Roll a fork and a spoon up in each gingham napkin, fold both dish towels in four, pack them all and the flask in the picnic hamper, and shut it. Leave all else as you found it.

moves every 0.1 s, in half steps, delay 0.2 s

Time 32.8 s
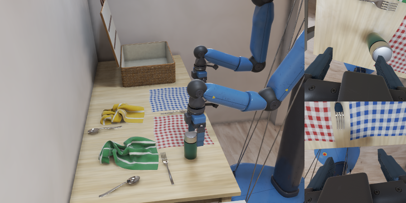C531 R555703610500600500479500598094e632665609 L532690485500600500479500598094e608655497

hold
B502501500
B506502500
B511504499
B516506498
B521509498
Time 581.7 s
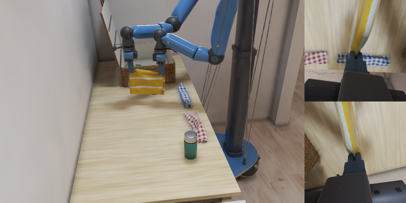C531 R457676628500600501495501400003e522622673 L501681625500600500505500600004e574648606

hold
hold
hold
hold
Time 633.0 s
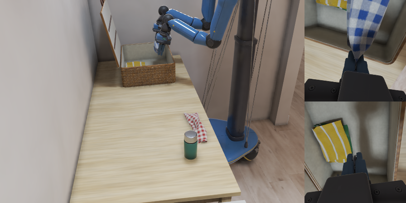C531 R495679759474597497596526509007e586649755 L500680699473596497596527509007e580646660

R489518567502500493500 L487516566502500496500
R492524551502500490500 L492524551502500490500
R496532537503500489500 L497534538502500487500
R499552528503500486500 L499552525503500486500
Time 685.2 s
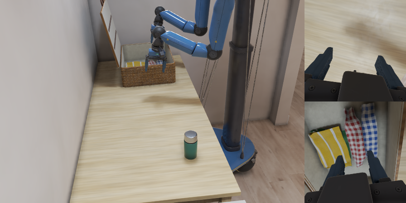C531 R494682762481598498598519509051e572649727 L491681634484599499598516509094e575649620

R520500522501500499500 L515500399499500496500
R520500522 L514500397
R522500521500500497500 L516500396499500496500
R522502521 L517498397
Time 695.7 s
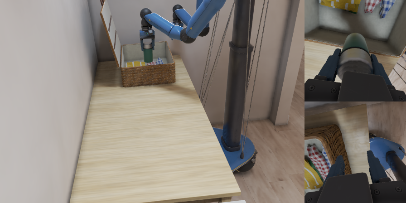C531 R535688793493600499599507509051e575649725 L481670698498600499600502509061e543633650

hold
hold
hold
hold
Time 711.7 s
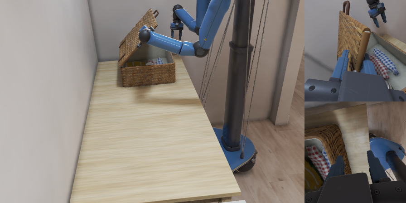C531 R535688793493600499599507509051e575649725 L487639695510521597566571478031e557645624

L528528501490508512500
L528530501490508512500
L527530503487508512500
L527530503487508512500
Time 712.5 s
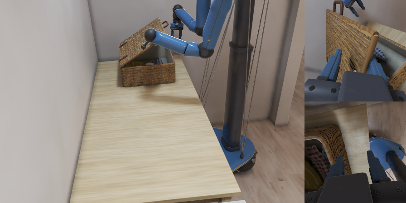C531 R535688793493600499599507509051e575649725 L498652697516542590547576456056e564647624

L521532502487506512500
L521536502487506512500
L521536502488504514500
L521536502488504514500
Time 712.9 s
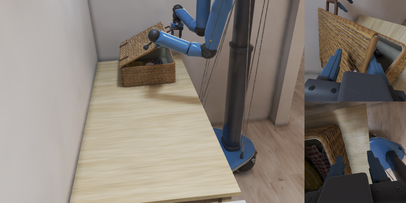C531 R535688793493600499599507509051e575649725 L503660697515552584538576447056e568647624

L520540501487504512500
L517540501488504514500
L515542502488502514500
L513542502488502514500
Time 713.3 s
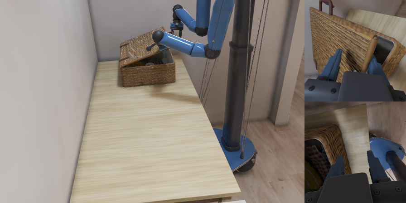C531 R535688793493600499599507509051e575649725 L507669697512561578528574438056e573648623

L511542500489502515500
L511540500491502514500
L508538500494500514500
L506532500497500511500
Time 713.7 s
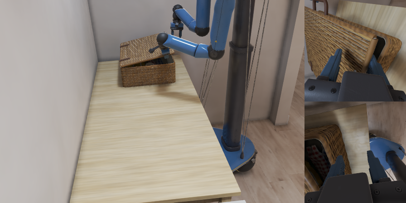C531 R535688793493600499599507509051e575649725 L510679698506568573519571432056e578649621

L504522499500500508500
L501512499
hold
hold
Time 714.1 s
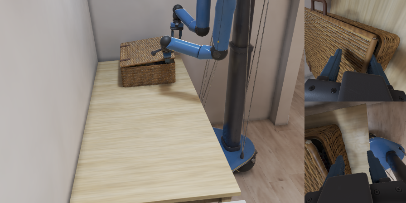C531 R535688793493600499599507509051e575649725 L511685697501570571513570430056e582649620

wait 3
L500498503500500503500
hold
hold
L501500501
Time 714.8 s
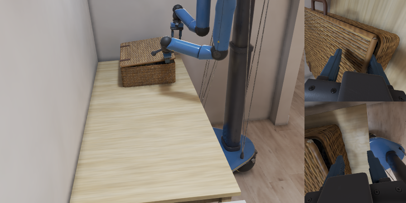C531 R535688793493600499599507509051e575649725 L511685697500570571512570430057e582649619

L501500501500498503500
hold
hold
L501500499500500500500
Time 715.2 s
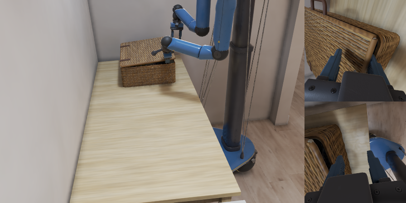C531 R535688793493600499599507509051e575649725 L511685697499571571512570430057e583649619

hold
L503502500500500503500
hold
L501500499
hold
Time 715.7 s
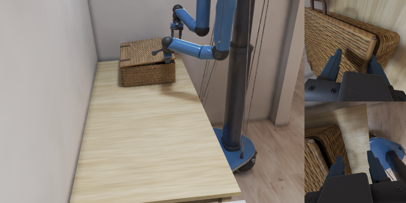C531 R535688793493600499599507509051e575649725 L511686697498571571510570430057e583649619

L501500499
L501502499500500503500
hold
hold
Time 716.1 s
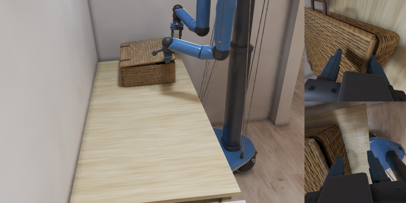C531 R535688793493600499599507509051e575649725 L512686697497571571510571430056e584649619

L499500499
L500500497500498503500
L501500499
L501502499
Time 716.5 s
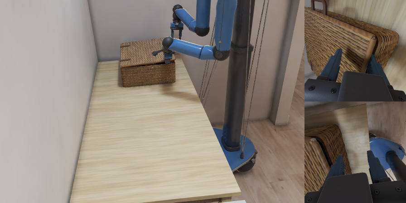C531 R535688793493600499599507509051e575649725 L512687697496571571509571430056e584649618

L501502499
L500502497500500503500
L500502497
L501502499
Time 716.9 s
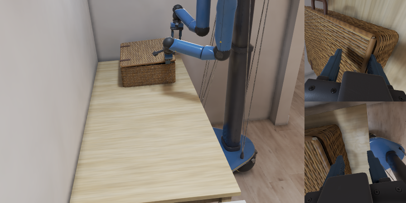C531 R535688793493600499599507509051e575649725 L512687696495571570509571430056e585649618

L502502496
L502502496
L500502497500500503500
L501502499
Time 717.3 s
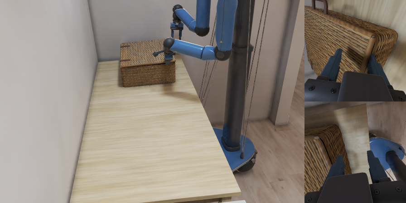C531 R535688793493600499599507509051e575649725 L512688695494571570508571430056e586649617

L501502499
L502504496
hold
L500502497
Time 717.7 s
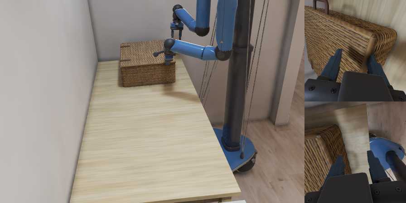C531 R535688793493600499599507509051e575649725 L512689695493571570507571430056e587649617

L502502496
L502502496
L500502497
L500502497
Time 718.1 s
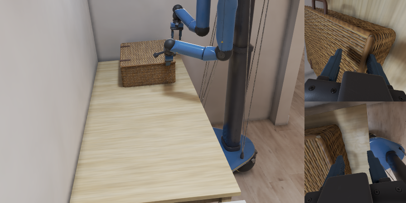C531 R535688793493600499599507509051e575649725 L512689694493571570507571430056e587649617

L500502497
hold
hold
hold
R503498500500500500540 L502482485500500500538
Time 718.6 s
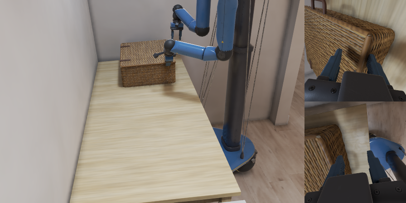C531 R535688793493600499599507509051e575649725 L512690693493571570507571430056e588649617

R506496500500500500540 L503464468499500501500
R510494499500500500540 L506454451496500501500
R511494500500500500540 L511450435492502500500
R513494502500500500540 L514450427487502498500
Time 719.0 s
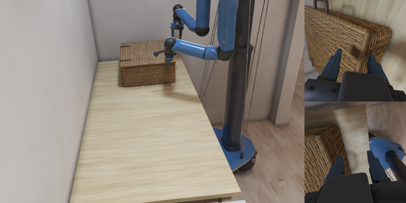C531 R536688793493600499599507509051e575649724 L513683687493572569507570429070e591649616

R513494502500500500528 L516454423482500498500
R511494500 L516458417479500498500
R508494500 L518464416479502498500
R508496500 L516476431485502498500
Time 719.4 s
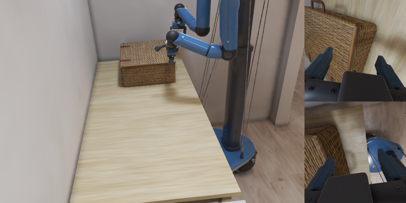C531 R538686793493600499599507509094e575649724 L516674672493578562507562422094e594649616

R506498500 L510486452490500498500
L505494473493500498500
hold
hold
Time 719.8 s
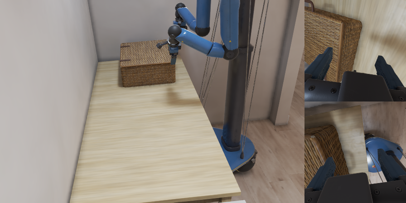C531 R540686793493600499599507509094e575649724 L519669659494584554507554416094e595648617

hold
B499500500
B491500500
B476500500
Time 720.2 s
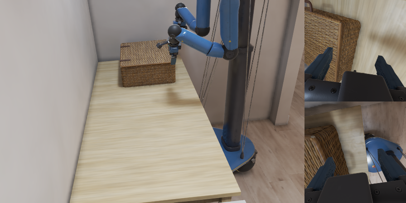C531 R539686794493600499599507509094e575649724 L518669658495585553507553416094e595648617

B461500500
B453500500
B453501500
B460501499
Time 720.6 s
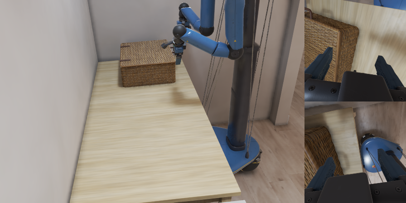C531 R550686794494600499599506509094e585649725 L529670659496585553508553416094e605648618

B473500499
R485502498 B489500500
hold
hold
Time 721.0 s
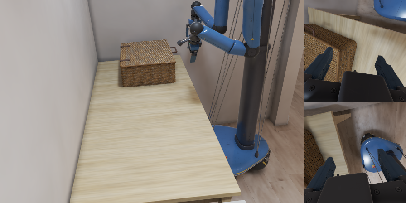C531 R570685796492600499599508509094e602649726 L548668661494585553507553415094e622648619

hold
hold
hold
hold
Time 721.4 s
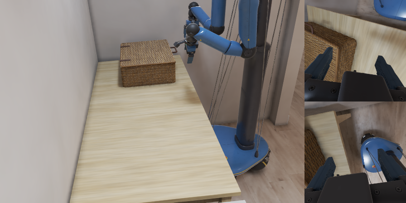C531 R565686796493600499599507509094e602649726 L544670661495585553507553416094e622648619

hold
hold
hold
hold
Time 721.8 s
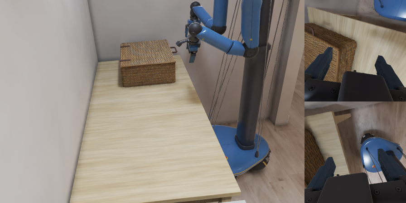C531 R568686796492600499599508509094e603649726 L546669661495585553507553415094e622648619

hold
hold
hold
hold
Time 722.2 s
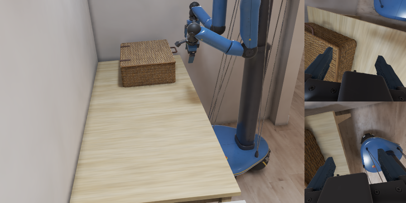C531 R567686796493600499599507509094e602649726 L545669661495585553507553416094e622648619

hold
hold
hold
hold
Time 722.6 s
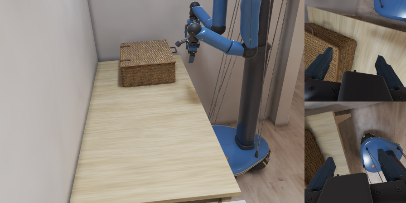C531 R567686796493600499599507509094e602649726 L546669661495585553507553416094e622648619

hold
hold
hold
hold
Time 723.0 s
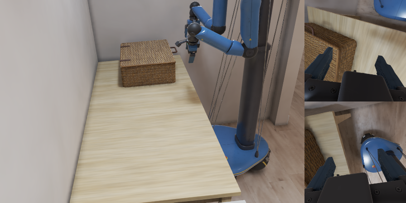C531 R567686796493600499599507509094e602649726 L546669661495585553507553415094e622648619

done
